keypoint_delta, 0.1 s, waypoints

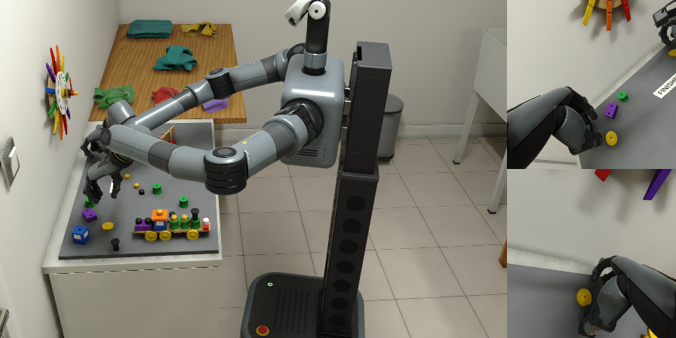R -493 1035 1593, 1 100 0, -89 1 46, 28, tips 17 16 108, 27 77 109, 6 44 75, -13 40 67. L -392 941 1269, 0 100 1, 100 0 -2, 25, tips 17 -26 123, 25 -67 125, 6 -67 124, -14 -67 121. Base. Camera 1073, 1 55 83, 100 -3 0

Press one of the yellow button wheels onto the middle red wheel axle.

R500500500496500501503500497t500500500i500500500m500500499r500500500 L485498430504499501496500495t500500500i500500500m500500500r500500500 B500500500
